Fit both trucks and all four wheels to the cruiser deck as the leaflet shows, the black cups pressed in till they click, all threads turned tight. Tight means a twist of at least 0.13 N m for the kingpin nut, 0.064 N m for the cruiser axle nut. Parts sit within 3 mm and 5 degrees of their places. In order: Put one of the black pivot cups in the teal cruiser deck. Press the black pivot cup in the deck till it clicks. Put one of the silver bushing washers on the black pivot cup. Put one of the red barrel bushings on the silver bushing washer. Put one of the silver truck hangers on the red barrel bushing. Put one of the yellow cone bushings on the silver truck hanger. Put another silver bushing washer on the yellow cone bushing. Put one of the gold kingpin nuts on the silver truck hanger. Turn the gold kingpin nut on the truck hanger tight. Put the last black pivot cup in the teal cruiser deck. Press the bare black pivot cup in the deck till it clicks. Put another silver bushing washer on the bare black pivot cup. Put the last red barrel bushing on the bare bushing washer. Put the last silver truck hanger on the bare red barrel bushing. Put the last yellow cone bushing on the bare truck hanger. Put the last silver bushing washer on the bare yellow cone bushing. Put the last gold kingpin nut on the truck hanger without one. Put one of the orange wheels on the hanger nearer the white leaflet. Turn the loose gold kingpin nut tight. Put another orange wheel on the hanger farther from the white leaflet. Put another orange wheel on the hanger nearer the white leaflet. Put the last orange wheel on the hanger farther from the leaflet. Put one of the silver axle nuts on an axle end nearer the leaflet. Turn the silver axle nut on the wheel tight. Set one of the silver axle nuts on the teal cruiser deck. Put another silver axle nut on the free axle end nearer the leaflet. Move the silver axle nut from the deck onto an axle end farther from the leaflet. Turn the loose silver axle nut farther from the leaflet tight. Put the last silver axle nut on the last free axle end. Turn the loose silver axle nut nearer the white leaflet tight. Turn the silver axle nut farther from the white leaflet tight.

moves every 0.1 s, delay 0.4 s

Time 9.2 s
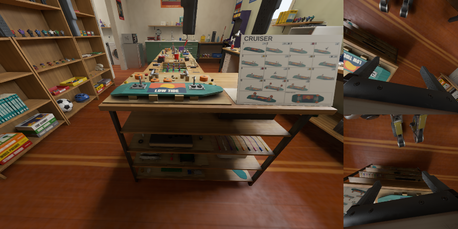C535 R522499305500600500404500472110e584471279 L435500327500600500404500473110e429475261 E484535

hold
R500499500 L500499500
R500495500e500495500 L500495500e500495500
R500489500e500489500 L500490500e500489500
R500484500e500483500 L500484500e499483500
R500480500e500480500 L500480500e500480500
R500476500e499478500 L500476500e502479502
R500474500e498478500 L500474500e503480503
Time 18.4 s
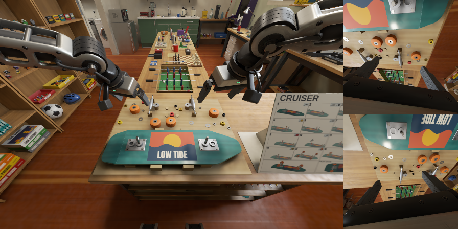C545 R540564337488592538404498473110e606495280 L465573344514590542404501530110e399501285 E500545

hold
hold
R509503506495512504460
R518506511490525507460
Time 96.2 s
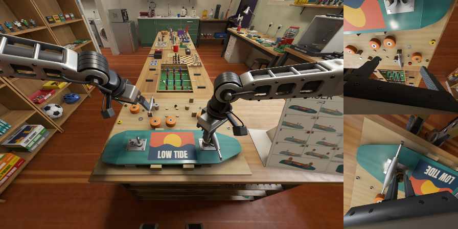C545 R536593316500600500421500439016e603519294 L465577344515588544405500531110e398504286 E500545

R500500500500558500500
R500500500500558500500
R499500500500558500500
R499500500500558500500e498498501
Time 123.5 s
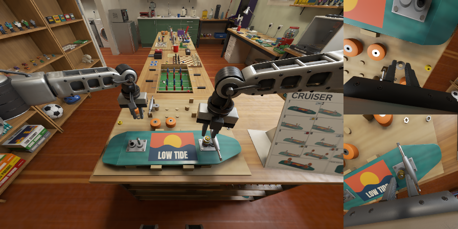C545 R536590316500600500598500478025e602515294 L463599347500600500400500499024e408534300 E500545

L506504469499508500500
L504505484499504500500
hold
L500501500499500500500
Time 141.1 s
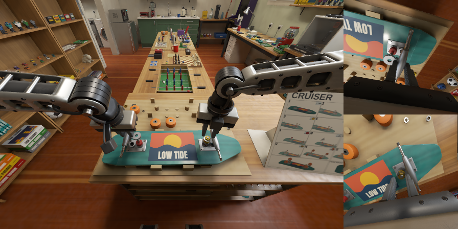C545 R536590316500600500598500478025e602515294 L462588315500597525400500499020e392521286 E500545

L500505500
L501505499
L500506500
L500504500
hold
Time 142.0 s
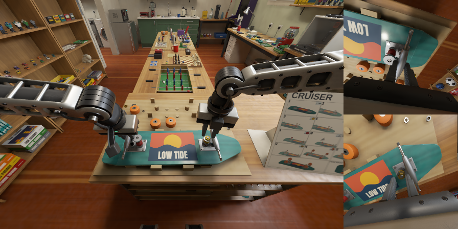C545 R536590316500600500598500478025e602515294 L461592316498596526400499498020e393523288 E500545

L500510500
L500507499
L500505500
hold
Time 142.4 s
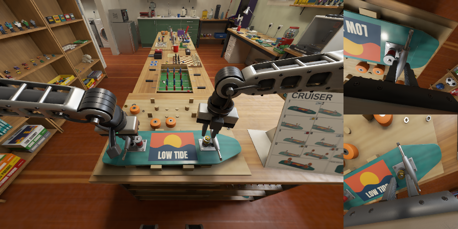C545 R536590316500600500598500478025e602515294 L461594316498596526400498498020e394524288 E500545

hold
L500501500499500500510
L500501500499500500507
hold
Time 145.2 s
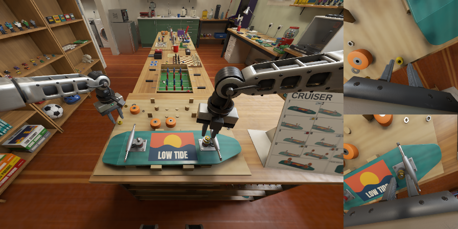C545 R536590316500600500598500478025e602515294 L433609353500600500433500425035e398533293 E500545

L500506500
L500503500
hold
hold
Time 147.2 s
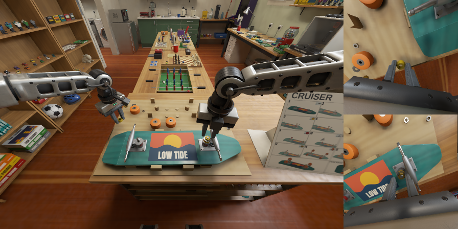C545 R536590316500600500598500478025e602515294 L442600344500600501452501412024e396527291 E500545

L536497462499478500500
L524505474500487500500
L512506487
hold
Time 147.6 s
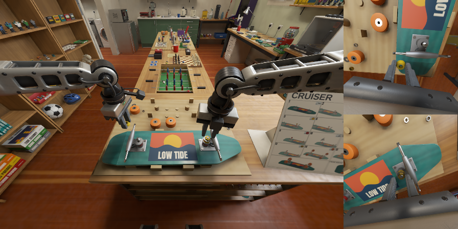C545 R536590316500600500598500478025e602515294 L458590327500600500491501400024e397522291 E500545

L501500500499500499500
hold
hold
L499506500
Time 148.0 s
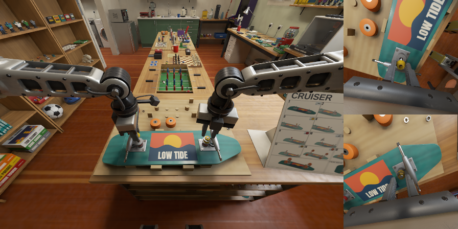C545 R536590316500600500598500478025e602515294 L469590315499600501513501401024e402521295 E500545

L499511499500502500500
L499509500500510500500
L500505500501520500500
L500504500500525500500
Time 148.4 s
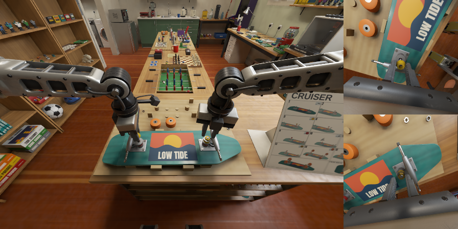C545 R536590316500600500598500478025e602515294 L470590315500600500513500401024e402521295 E500545

L500503500500524500500
L500502500500514500500
L500501500500505500500
L500500500
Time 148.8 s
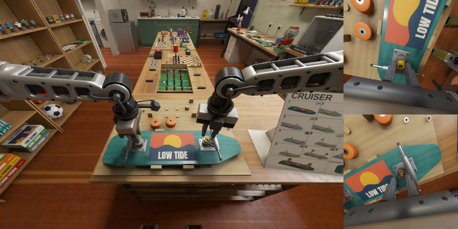C545 R536590316500600500598500478025e602515294 L469593315500600500498500400024e401523295 E500545

hold
L500501500
L500507500
L500513500
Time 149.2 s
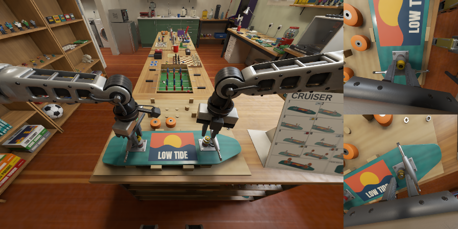C545 R536590316500600500598500478025e602515294 L469594315500600500475500403024e401524295 E500545

L500511500e503501502
L500505500e502499501
hold
L500500500500500500510
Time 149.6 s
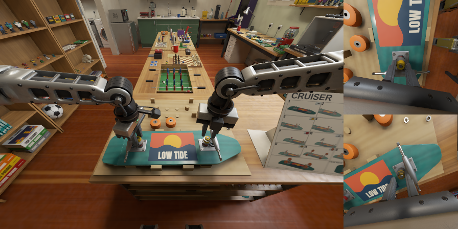C545 R536590316500600500598500478025e602515294 L469596315500600500475500403024e402525295 E500545

L500500500500500500507
hold
hold
L500498500
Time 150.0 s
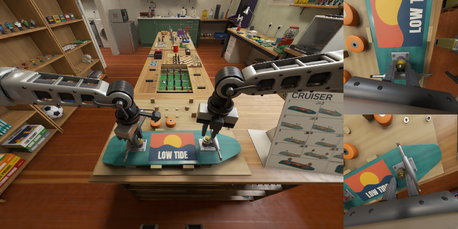C545 R536590316500600500598500478025e602515294 L469598315500600500475500403035e402525295 E500545

L500485500
L500474500500500500504
L500480500
L499492502500499500500
L495494515501494500500
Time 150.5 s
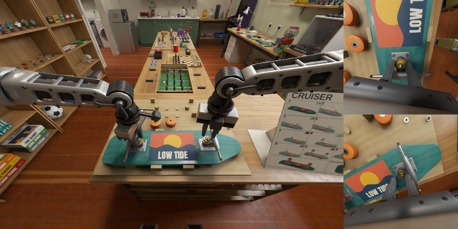C545 R536590316500600500598500478025e602515294 L469598315500600500475500403031e402525295 E500545

L489491532503486500500
L484492547506473499500
L480497557508462498500e500499500
L479502561509457496500e504500503
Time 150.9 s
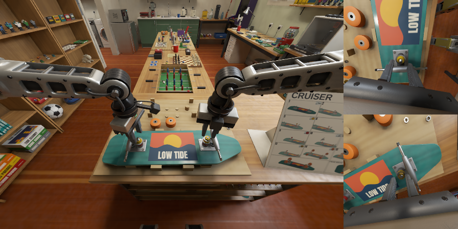C545 R536590316500600500598500478025e602515294 L469590316500600500477500403035e401521294 E500545

L479507562510456495500
L479511561510456493500
L479514560510457492500
L480517560510458490500
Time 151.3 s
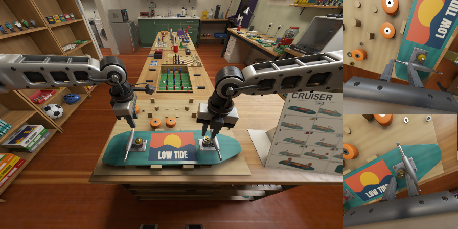C545 R536590316500600500598500478025e602515294 L463588334500600508513507401035e401521294 E500545

L481521559510458489500
L481526557510458488500
L482528553509460487500
L487525540507473490500
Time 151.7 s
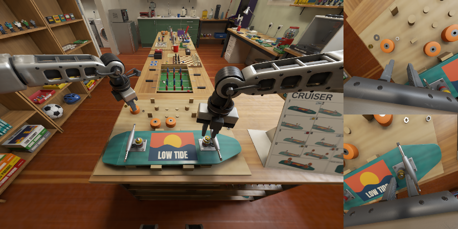C545 R536590316500600500598500478025e602515294 L454592360500598521572515432035e404524297 E500545

L492520526504487495500
L497512513
hold
hold
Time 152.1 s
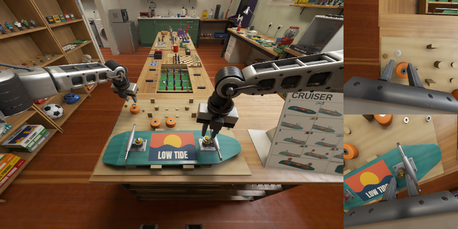C545 R536590316500600500598500478025e602515294 L444603387500594535600502494035e417536304 E500545

hold
hold
hold
L500506501
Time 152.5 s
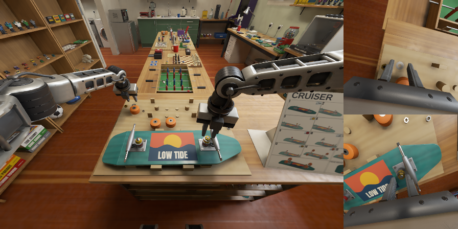C545 R536590316500600500598500478025e602515294 L443607392500593537600500500035e420539305 E500545

L501512501
L502516501
L501514501
L500511500
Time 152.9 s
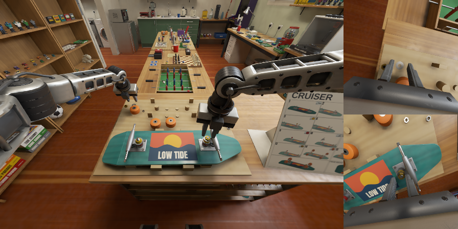C545 R536590316500600500598500478025e602515294 L443608392500593537600500500035e420539305 E500545

L500506500
L500502500
hold
L500501500500500500486
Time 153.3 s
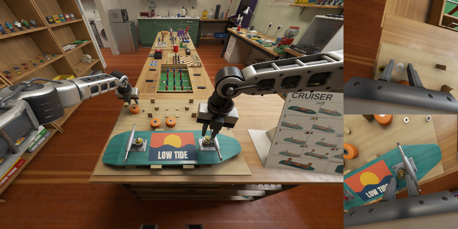C545 R536590316500600500598500478025e602515294 L443614392500593537600500500035e423542305 E500545

hold
hold
hold
hold
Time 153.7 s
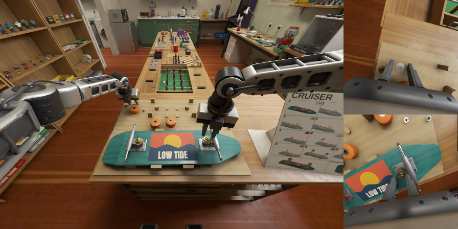C545 R536590316500600500598500478025e602515294 L443615392500593537600500500034e423543305 E500545

hold
L500495500
L500488499
L502476494
L505468486500499500500
L509464473500495500500e471470489
L513464460499489500500e471468488
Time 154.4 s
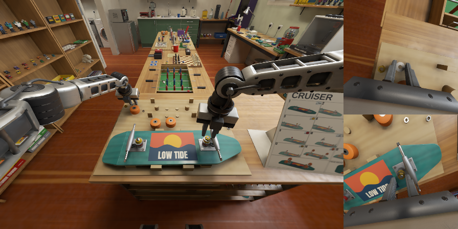C545 R536590316500600500598500478025e602515294 L443613392500593537600500500023e423543305 E500545

L516468452498484499500e477473488
L517473449498481499500e483477489
L517477447498479500500
L517479445498479500500
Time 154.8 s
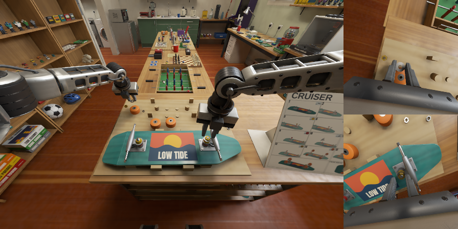C545 R536590316500600500598500478025e602515294 L446600383498593537600500505023e414534302 E500545

L518482444499479500500
L518486444500478500500
L519489443500478500500e508489503
L520493443500480500500e513490506
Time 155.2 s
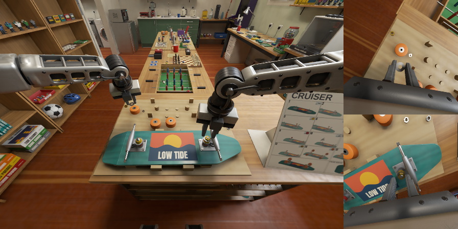C545 R536590316500600500598500478025e602515294 L454588361489593534595500533023e405523298 E500545

L520501443500484501500e516495509
L519508447500489501500e518501511
L514516462e513506509
L508520479
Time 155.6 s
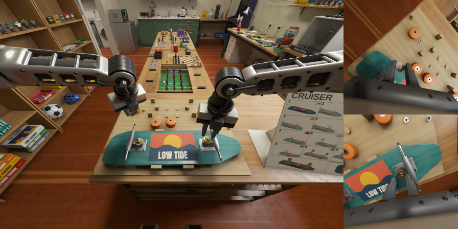C545 R536590316500600500598500478025e602515294 L462582333478593529578499563023e406517297 E500545

L503514491
hold
hold
hold
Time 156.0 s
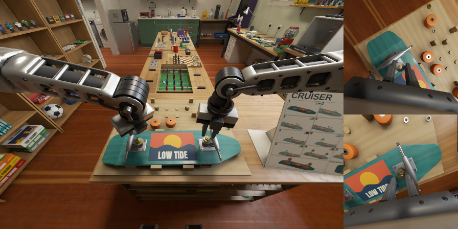C545 R536590316500600500598500478025e602515294 L468586317474593527571499570023e411518300 E500545

L501506501
L501511501500501500500
L501509501500506500500
L500505501500513500500
L500503501500516500500
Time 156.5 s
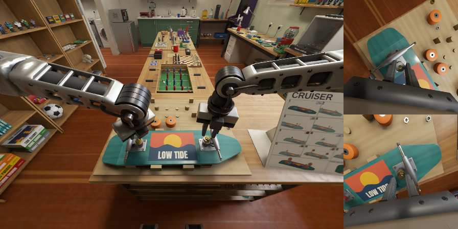C545 R536590316500600500598500478025e602515294 L468589316474593527571500570023e412519301 E500545

L500504501500515500500
L500504501500509500500
hold
L500503501500501500500
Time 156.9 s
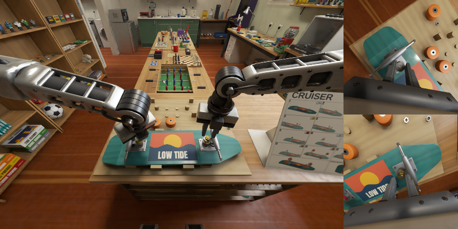C545 R536590316500600500598500478025e602515294 L469592316477593529578500563024e412521301 E500545

L500501500
hold
R501500502500498500540
R502499512499488496540 L500504500
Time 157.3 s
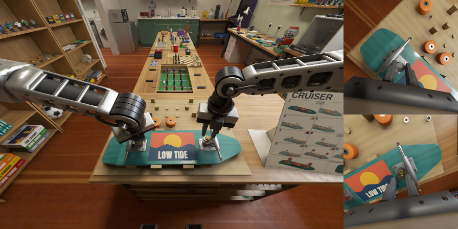C545 R536590316500600500598500478025e602515294 L469593316481593532586500552024e410521300 E500545

R504499523498476491522 L500506500
R506502533495466488500 L500507500
R508505540493460486500 L500504501
R508508542491457486500e463503520 L501501501
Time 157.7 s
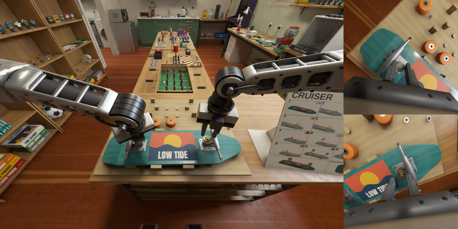C545 R537590317501600500598499482061e601515295 L469593317481593533586500551023e410522300 E500545

R508510541488457486500 L501500500500500499508
R508512541486458485500
R508514540484458486500 L500500500
R508515539481459486500
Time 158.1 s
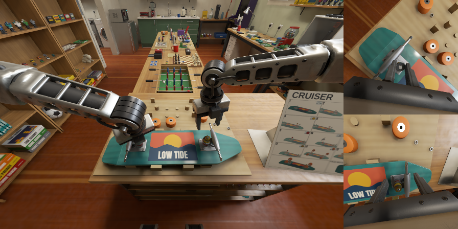C545 R539590329517598497595484526068e592515300 L468595316481593532586500551023e410523300 E500545

R508515538480462487500 L499499500
R505514529483470490500 L500491500
R504511519487480493500 L499481502500500500497
R502506510493489496500 L493476513
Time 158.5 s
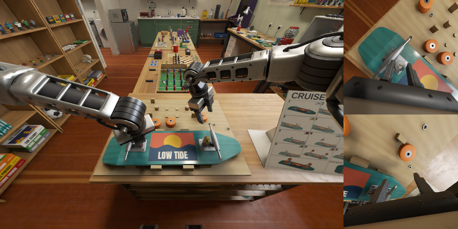C545 R542596347540592495556480580068e574521308 L469595316482593532586499551031e410523300 E500545

R501502503 L485476528500501500500
L477480543499505500500e482490485
L472487554499510500500e480494484
L469496559500513500500
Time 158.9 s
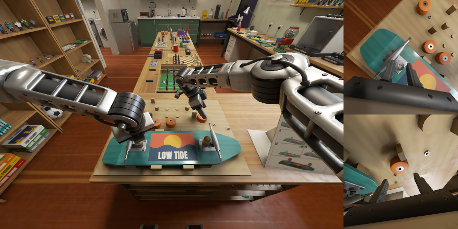C545 R545602359556583493514499599068e556531310 L468591317482593532586499551028e409521299 E500545

L468503560500513500500
L469511559500513501500
L470517559501513501500
L471523557501513500500
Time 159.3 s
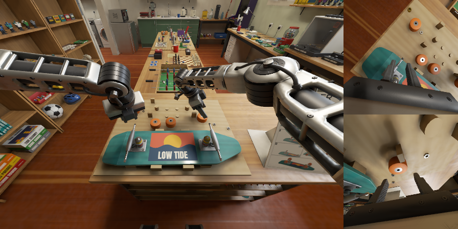C545 R545602360557582494510500599068e555532310 L459583334484593532590500545028e401517294 E500545

L472528555501513500500e512517511
L474535552502512501500
L477539547502511501500
L483536534501507500500
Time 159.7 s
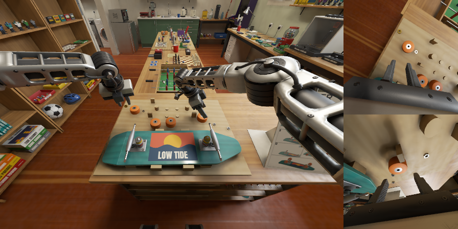C545 R545602360557582494510500599068e555531310 L446586360490593534596500527028e399522293 E500545

L489528521
R500500500 L496516510
hold
hold
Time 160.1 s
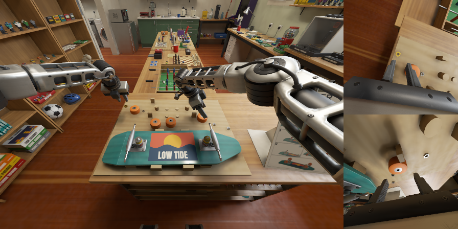C545 R545602360557582494511500599068e555531310 L433602384497593537600500508028e409534300 E500545

hold
hold
hold
R501514499 L501507500500498500500
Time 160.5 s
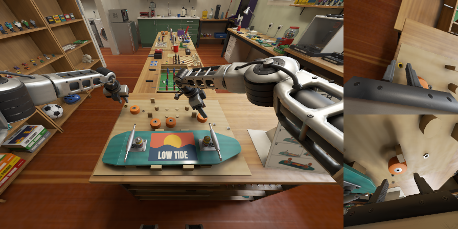C545 R545602360557582494511500599068e555532310 L431607388498593537600500507028e411537301 E500545

R501527498 L502513501500497500500
R500527498 L502516501
R500518499 L502514501
R500510500 L500510500
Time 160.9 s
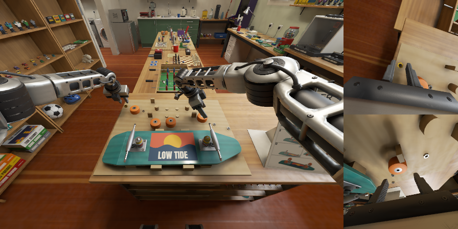C545 R545604360557582494511500599068e555533310 L431608388497593537600500508028e412537302 E500545

R500506500 L500506499
hold
R500501500
R500500500500500500460 L500501500500500500472
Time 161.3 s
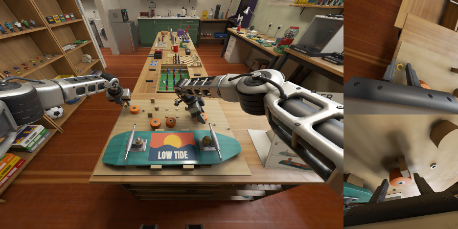C545 R545613360557582494511500599068e553539310 L432614388497593537600500510028e414541302 E500545

R500500500500500500460
R500500500500500500460
R500500500500500500490
R500500500500500500490
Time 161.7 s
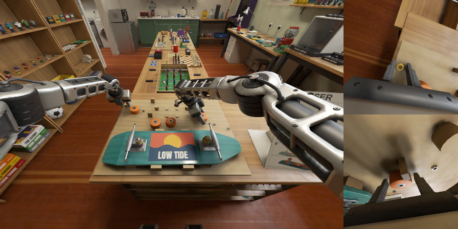C545 R545613360557582494511500599068e552539310 L432615388496593537600500510028e414541302 E500545

R500500500500500500490
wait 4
R500489501 L500496500
R500478501 L501489498500499500500
R500473500 L506479489500497500500
R500475499 L512473476499495500500
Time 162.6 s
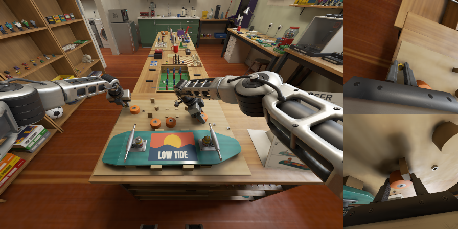C545 R545613359557582494511500599053e553539310 L432615388497593537600500510016e414541302 E500545

R500484499 L519470462499490500500
L524470453499486499500
L527472448499484499500e486475490
L528475446498483500500
